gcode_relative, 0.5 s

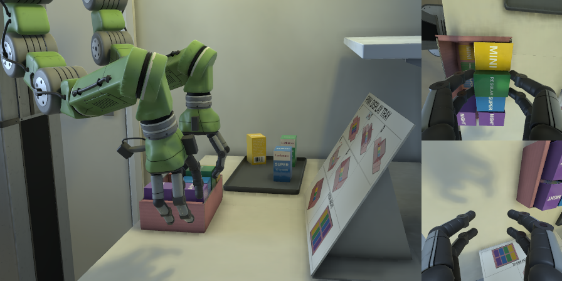R 490 -384 106, 15 27 -95, -2 96 27, 56, tips 19 -36 146, 18 36 147, -18 37 147, -18 -36 146. L 452 -129 98, 0 0 -100, 100 4 0, 57, tips 18 36 146, 18 -37 146, -18 -36 146, -18 36 146. Base. Camera 745 -1184 405, -24 95 -21, 97 24 -2

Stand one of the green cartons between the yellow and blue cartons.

T1 G91 G1 X0.0 Y0.0 Z0.0 A0.0 B0.0 C0.0 S56.0
T2 G91 G1 X1.1 Y-0.5 Z-5.5 A0.0 B0.0 C0.0 S42.5
T2 M100 (thumb) 0.0 2.8 0.8
T2 M100 (index) 0.0 -4.1 1.8
T2 M100 (middle) 0.0 -4.0 1.8
T2 M100 (ring) 0.0 4.2 1.7
